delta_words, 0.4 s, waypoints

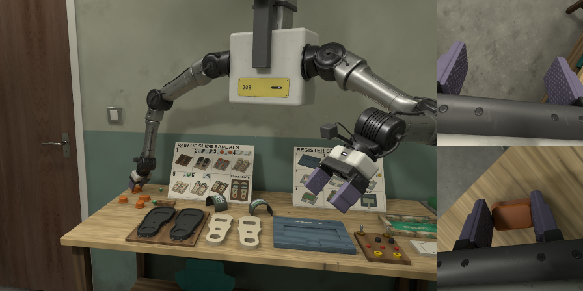R -435 540 1673, -45 80 40, 66 0 75, 47. L 223 221 640, -62 77 -14, -21 0 98, 94. Base. Camera 576, 0 19 98, 100 -1 0

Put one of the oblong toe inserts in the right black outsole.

R right 20 up 40 near 30 ccw 10 close 8 L down 1 away 1 B500500500
